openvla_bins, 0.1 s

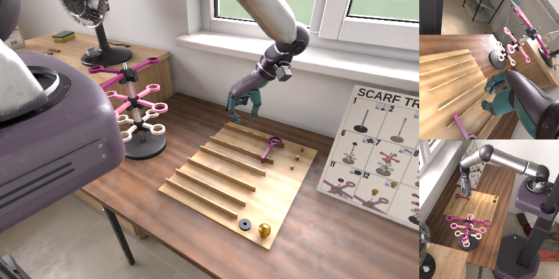R 99 -63 726, 10 78 62, -99 1 14, 22, tips 15 28 125, 24 66 125, 6 65 125, -10 40 66, -21 39 60. Base. Camera 563, -3 -79 -61

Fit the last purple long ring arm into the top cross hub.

139 141 134 127 142 143 59 128 128 128 128 128 128 128 128 128 128 128 128 128 128 128 128 128 128
